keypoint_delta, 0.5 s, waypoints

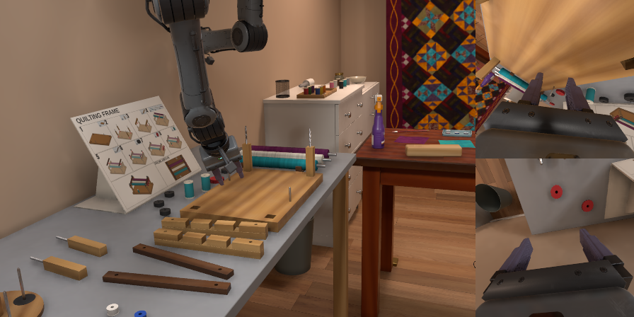R -180 226 1825, 0 100 0, -42 0 -91, 94. L -42 370 1201, 20 80 57, -96 28 -7, 46. Base. Camera 1262, -2 26 97, 100 6 0

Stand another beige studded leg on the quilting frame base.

R500500500 L335500450509538386491539442
